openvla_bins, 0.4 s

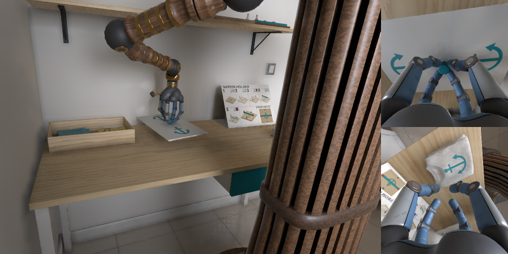R 624 -175 1400, -19 95 26, -69 6 -72, 41, tips 0 -30 179, 30 0 179, 0 30 179, -29 0 179. L -110 -44 1326, -7 94 33, -95 -16 25, 23, tips 0 22 178, 24 0 179, 0 -20 179, -20 0 178. Base. Camera 498, 7 -95 -32

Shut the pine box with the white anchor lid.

128 128 128 128 128 128 53 128 128 128 128 128 128 128 128 128 128 128 128 123 112 119 129 119 125 11 128 128 128 128 128 128 128 128 128 128 128 128 128 128 128
